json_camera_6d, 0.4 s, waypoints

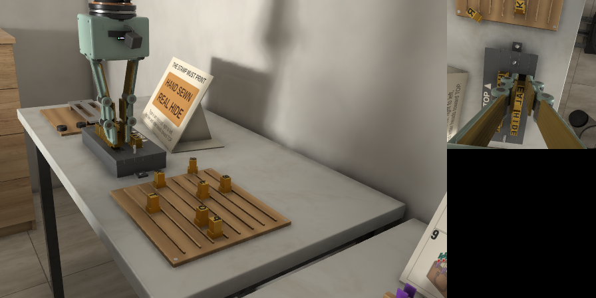R -229 -39 873, -5 93 37, -82 17 -55, 15. Camera 369, 6 -93 -36
{"arm": {"position": [-0.229, -0.039, 0.873], "rotation": [0.574, 0.329, -0.750, -0.817, 0.170, -0.551], "gripper": 0.015}}

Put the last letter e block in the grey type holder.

{"arm": {"position": [-0.233, -0.025, 0.881], "rotation": [0.574, 0.329, -0.750, -0.817, 0.169, -0.551], "gripper": 0.000}}
